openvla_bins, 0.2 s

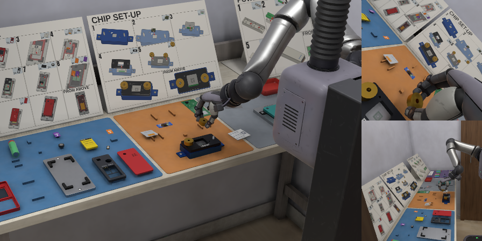R 64 1 1667, -24 80 55, -58 -57 58, 19, tips 14 22 104, 20 54 105, 6 53 105, -8 36 46. Base. Camera 872, 4 -88 -48

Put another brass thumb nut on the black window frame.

137 139 129 119 143 117 13 128 128 128 128 128 128 128 128 128 128 128 128 128 128 128
